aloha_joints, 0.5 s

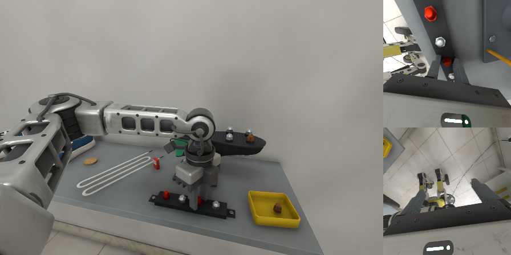R joints -1 142 37 91 -32 110 -149, 302 -268 343, 0 0 -100, 0 -100 0, 110. L joints 110 58 -106 117 -80 87 -40, 389 233 28, 0 0 -100, 99 -12 0, 30. Torso joints 242. Base. Head 36 21. Camera 115 55 354, 75 55 -36, 59 -81 0
[1.922, 1.009, -1.844, 2.037, -1.396, 1.511, -0.695, 0.27, -0.013, 2.480, 0.643, 1.590, -0.562, 1.921, -2.597, 1.00, 0.242, 0.000, 0.000, 0.000, 0.632, 0.366]

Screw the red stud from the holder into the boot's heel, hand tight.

[1.921, 1.009, -1.844, 2.037, -1.396, 1.511, -0.695, 0.00, -0.013, 2.480, 0.643, 1.590, -0.562, 1.921, -2.597, 1.00, 0.242, 0.000, 0.000, 0.000, 0.632, 0.366]
